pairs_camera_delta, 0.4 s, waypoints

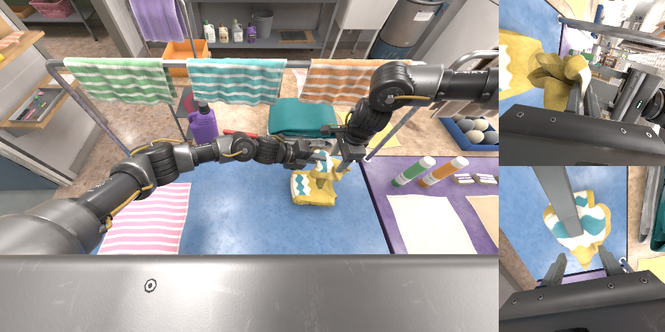R 302 -18 647, 0 53 85, 1 -85 53, 60. L 245 -22 645, 94 13 30, 33 -50 -80, 9. Base. Head 0 58. Camera 1627, 0 -53 -85

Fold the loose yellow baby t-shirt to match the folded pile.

R: position x=+0 y=-2 z=-2 rotation rx=+0.0 ry=+0.1 rz=+0.0 | L: position x=+0 y=+0 z=+0 rotation rx=+0.1 ry=+0.1 rz=+0.0 grip=-2 | base forward=+0 left=+0 turn_left=+0.0 | head pan=+0.1 tilt=+0.0
